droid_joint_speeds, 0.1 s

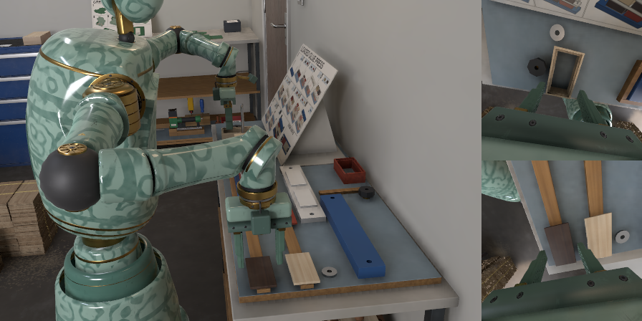R joints 104 97 -95 123 119 -102 -31, 372 -455 56, 0 0 -100, 100 -2 0, 60. L joints 113 73 -102 138 121 -104 94, 382 286 74, 0 1 -100, -6 -100 -1, 63. Torso joints 198. Base. Camera 279 -1198 572, 8 92 -39, 99 -11 -5

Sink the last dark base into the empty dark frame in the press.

[-0.08, -0.03, -0.09, 0.00, -0.18, 0.20, -0.06, 0.46, 0.00, -0.01, 0.00, -0.01, 0.00, 0.00, 0.00, 0.43, 0.000, 0.000, 0.000, 0.00]
